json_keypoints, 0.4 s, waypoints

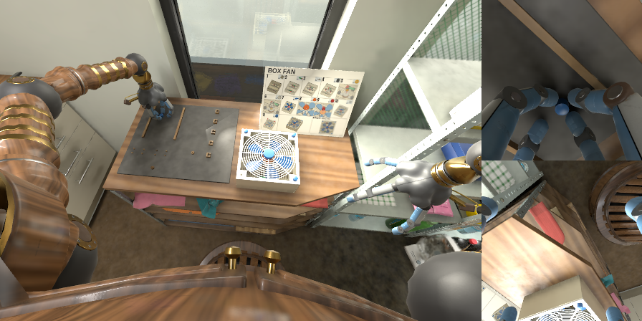R 366 -419 213, 9 15 -99, -25 96 12, 195, tips 0 -110 179, 109 0 179, 0 109 179, -109 0 179. L 788 493 29, 0 0 -100, 4 100 0, 45, tips 0 25 179, 21 1 180, 0 -40 180, -21 0 180. Base. Head 6 60. Camera 102 6 821, 49 5 -87, 10 -100 0
{"right": {"points": [355.5, -436.4, 331.2, 393.4, -522.3, 200.1, 338.5, -315.6, 225.9], "thumb": [0.0, -109.6, 178.9], "index": [109.4, 0.0, 179.0], "middle": [0.0, 109.5, 179.0], "ring": [-109.4, 0.0, 179.0]}, "left": {"points": [788.3, 493.4, 148.9, 789.2, 525.5, 28.8, 786.9, 461.0, 28.9], "thumb": [0.0, 24.6, 178.7], "index": [21.2, 1.5, 179.9], "middle": [0.0, -39.6, 180.1], "ring": [-21.1, -0.4, 179.9]}, "base": [0.0, 0.0, 0.000], "head": [0.098, 1.050]}

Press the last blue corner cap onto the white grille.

{"right": {"points": [355.6, -437.1, 331.0, 392.5, -522.9, 199.5, 339.5, -315.8, 226.0], "middle": [0.1, 109.4, 179.0]}, "left": {"points": [787.7, 493.7, 148.8, 789.1, 521.8, 28.7, 787.0, 464.8, 29.0], "thumb": [0.0, 24.3, 178.6], "index": [24.4, 1.0, 179.8], "middle": [0.0, -31.1, 180.8], "ring": [-24.1, -0.4, 179.8]}, "base": [0.1, -0.3, 0.000], "head": [0.096, 1.050]}
